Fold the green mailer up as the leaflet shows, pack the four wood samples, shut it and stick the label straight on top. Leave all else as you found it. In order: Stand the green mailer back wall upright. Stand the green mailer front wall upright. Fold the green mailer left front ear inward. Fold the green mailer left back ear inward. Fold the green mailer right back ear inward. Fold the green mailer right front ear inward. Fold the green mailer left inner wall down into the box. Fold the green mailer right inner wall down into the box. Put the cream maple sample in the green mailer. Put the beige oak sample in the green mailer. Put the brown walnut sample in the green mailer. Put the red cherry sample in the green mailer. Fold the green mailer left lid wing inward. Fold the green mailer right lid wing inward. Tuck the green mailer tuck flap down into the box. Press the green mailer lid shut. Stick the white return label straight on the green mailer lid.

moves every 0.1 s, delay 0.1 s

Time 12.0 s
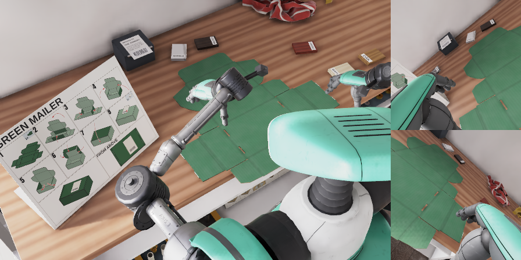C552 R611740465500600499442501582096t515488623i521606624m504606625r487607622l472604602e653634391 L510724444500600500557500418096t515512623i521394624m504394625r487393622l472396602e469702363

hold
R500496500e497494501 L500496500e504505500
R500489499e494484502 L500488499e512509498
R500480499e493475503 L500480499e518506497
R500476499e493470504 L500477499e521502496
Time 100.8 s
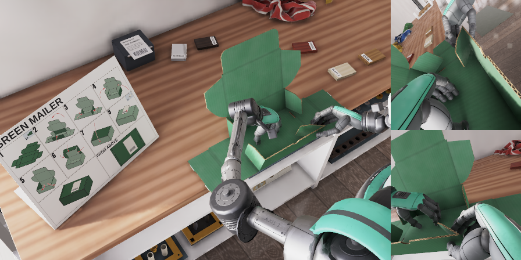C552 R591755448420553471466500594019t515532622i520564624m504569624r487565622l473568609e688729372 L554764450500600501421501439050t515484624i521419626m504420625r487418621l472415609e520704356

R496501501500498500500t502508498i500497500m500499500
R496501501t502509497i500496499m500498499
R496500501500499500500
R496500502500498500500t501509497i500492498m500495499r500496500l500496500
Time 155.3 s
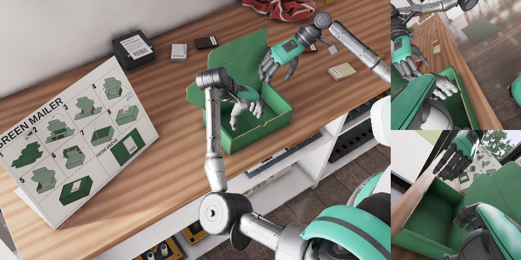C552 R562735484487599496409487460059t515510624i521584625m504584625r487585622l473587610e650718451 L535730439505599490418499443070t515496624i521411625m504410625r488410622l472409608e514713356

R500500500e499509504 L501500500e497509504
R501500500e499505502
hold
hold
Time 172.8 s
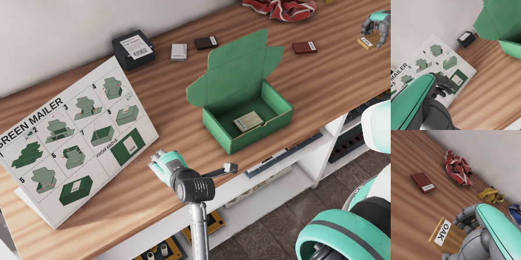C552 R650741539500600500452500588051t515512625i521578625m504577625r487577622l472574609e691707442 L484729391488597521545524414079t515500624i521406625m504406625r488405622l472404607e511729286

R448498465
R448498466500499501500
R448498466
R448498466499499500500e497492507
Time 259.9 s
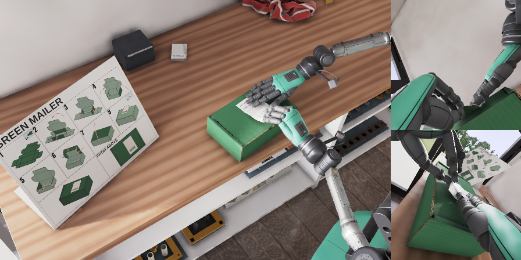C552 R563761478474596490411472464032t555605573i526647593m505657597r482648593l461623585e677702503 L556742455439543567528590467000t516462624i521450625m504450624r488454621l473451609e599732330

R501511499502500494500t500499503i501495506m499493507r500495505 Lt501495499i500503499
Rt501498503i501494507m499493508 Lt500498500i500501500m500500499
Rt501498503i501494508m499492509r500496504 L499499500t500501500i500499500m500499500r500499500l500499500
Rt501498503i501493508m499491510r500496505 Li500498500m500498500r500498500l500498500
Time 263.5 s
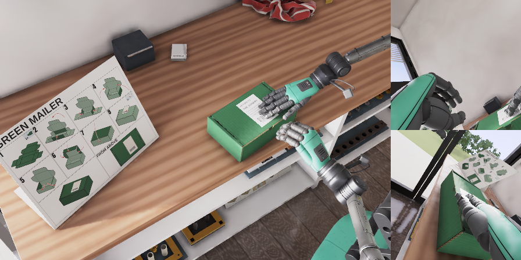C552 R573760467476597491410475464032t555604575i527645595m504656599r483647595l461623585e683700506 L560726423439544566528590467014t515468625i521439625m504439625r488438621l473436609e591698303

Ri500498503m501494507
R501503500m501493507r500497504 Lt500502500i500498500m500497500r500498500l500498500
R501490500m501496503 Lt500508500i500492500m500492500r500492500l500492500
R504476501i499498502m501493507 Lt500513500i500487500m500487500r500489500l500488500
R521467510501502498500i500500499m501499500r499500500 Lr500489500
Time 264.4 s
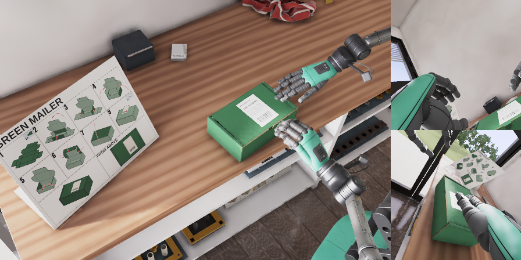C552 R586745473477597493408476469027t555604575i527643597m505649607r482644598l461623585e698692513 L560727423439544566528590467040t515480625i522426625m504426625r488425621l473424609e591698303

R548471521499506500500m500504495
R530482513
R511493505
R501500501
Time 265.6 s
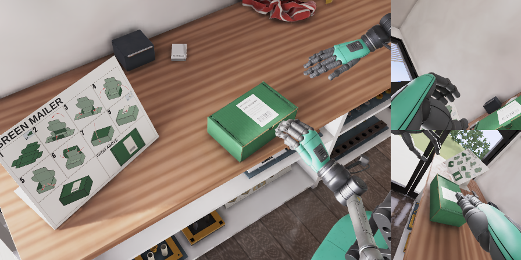C552 R606733482476597494406476476028t555604575i527643597m504650606r482645597l461623585e721684513 L560727423439544566528590467040t515481625i522425625m504426625r488425621l473424609e591697303

hold
hold
hold
hold
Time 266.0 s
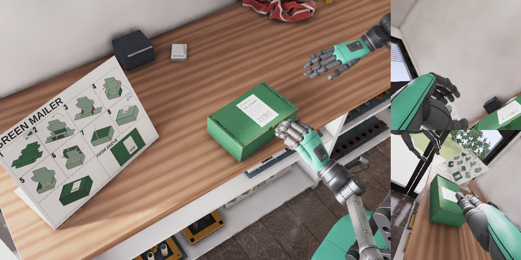C552 R606733482476597494406476476028t555604575i527643597m504650606r482645597l461623585e721684513 L560727423439544566528590467040t515481625i522425625m504426625r488425621l473424609e591697303

hold
hold
hold
hold
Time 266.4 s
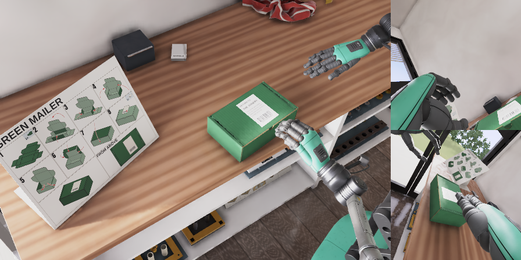C552 R606733482476597494406476476028t555604575i527643597m504650606r482645597l461623585e721684513 L560727423439544566528590467040t515481625i522425625m504426625r488425621l473424609e591697303

done
